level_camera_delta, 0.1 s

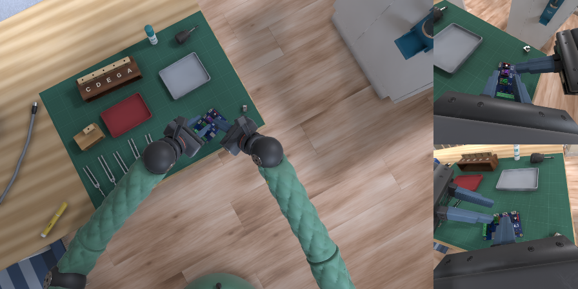R -2 1040 195, -65 57 51, 62 0 79, 0. L -52 1032 190, 51 66 56, 74 0 -67, 31. Camera 1091, -1 99 12, 100 1 0

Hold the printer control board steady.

R500503501500500500500 L501502500500500500500
